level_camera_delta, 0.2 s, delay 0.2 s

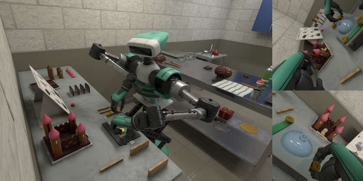R -74 568 840, -1 100 1, -76 0 -65, 23, tips 15 27 125, 24 64 126, 6 66 127, -10 40 66, -21 39 60. L -47 471 488, -40 91 -13, 62 16 -77, 16, tips 17 -26 107, 17 -69 108, 6 -44 74, -10 -40 66, -21 -39 60. Base. Camera 658, 3 45 89, 100 -7 0

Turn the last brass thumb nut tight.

R502501500500503500483t506542477i497479490m499477487r500500497l501500497 L500500500500500500499t500501500i500500500m500500500r500500500l500500499 B500500500
